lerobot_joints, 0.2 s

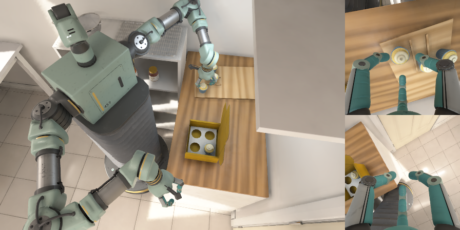R joints 97 40 -97 121 98 -94 -126, 513 -143 268, 42 6 -91, -46 -84 -27, 33, tips 0 -25 147, 21 12 147, -22 12 147. L joints 45 91 -73 124 96 -89 21, 262 492 106, -9 14 -99, -73 66 16, 65, tips 0 41 147, 35 -20 146, -35 -20 146. Torso joints 494. Base. Camera 602 -230 1099, -31 38 -87, 79 61 -2
{"right_j1.pos": 97.4, "right_j2.pos": 39.8, "right_j3.pos": -96.5, "right_j4.pos": 121.3, "right_j5.pos": 97.9, "right_j6.pos": -94.4, "right_j7.pos": -125.7, "right_grip.pos": 23, "right_thumb_x.pos": 0.0, "right_thumb_y.pos": -24.7, "right_thumb_z.pos": 146.8, "right_index_x.pos": 20.9, "right_index_y.pos": 12.0, "right_index_z.pos": 146.7, "right_middle_x.pos": -21.6, "right_middle_y.pos": 12.4, "right_middle_z.pos": 146.5, "left_j1.pos": 44.6, "left_j2.pos": 91.5, "left_j3.pos": -73.2, "left_j4.pos": 124.2, "left_j5.pos": 96.2, "left_j6.pos": -89.0, "left_j7.pos": 21.3, "left_grip.pos": 46, "left_thumb_x.pos": 0.0, "left_thumb_y.pos": 40.6, "left_thumb_z.pos": 146.9, "left_index_x.pos": 35.2, "left_index_y.pos": -20.0, "left_index_z.pos": 146.4, "left_middle_x.pos": -35.3, "left_middle_y.pos": -20.3, "left_middle_z.pos": 146.4, "t1.pos": 493.7, "forward.pos": 0.0, "left.pos": 0.0, "turn_left.pos": 0.0}

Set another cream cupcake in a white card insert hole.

{"right_j1.pos": 97.4, "right_j2.pos": 39.8, "right_j3.pos": -96.5, "right_j4.pos": 121.3, "right_j5.pos": 97.9, "right_j6.pos": -94.4, "right_j7.pos": -125.7, "right_grip.pos": 23, "right_thumb_x.pos": 0.0, "right_thumb_y.pos": -24.9, "right_thumb_z.pos": 146.9, "right_index_x.pos": 21.2, "right_index_y.pos": 12.1, "right_index_z.pos": 146.8, "right_middle_x.pos": -22.0, "right_middle_y.pos": 12.5, "right_middle_z.pos": 146.6, "left_j1.pos": 43.0, "left_j2.pos": 89.7, "left_j3.pos": -74.5, "left_j4.pos": 122.6, "left_j5.pos": 93.1, "left_j6.pos": -86.5, "left_j7.pos": 21.2, "left_grip.pos": 46, "left_thumb_x.pos": 0.0, "left_thumb_y.pos": 40.7, "left_thumb_z.pos": 146.9, "left_index_x.pos": 35.5, "left_index_y.pos": -20.2, "left_index_z.pos": 146.4, "left_middle_x.pos": -35.0, "left_middle_y.pos": -20.0, "left_middle_z.pos": 146.4, "t1.pos": 493.7, "forward.pos": 0.1, "left.pos": 0.1, "turn_left.pos": 0.0}
